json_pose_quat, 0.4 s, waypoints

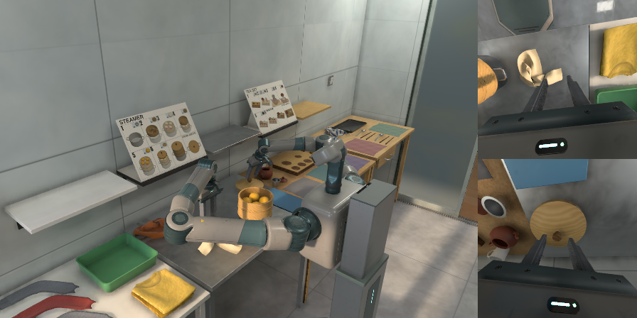R 777 -356 96, 41 -9 -91, 22 98 0, 56. L 500 278 198, -1 0 -100, -4 100 0, 50. Base. Camera -549 1257 1126, 61 -68 -40, -74 -67 1
{"right": {"position": [0.777, -0.356, 0.096], "rotation": [0.216, 0.108, 0.970, -0.023], "gripper": 0.056}, "left": {"position": [0.500, 0.278, 0.198], "rotation": [0.003, 0.022, -1.000, 0.000], "gripper": 0.050}, "base": [0.000, 0.000, 0.000]}

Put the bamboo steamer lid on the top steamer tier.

{"right": {"position": [0.796, -0.359, 0.056], "gripper": 0.057}, "left": {"position": [0.500, 0.277, 0.198]}}
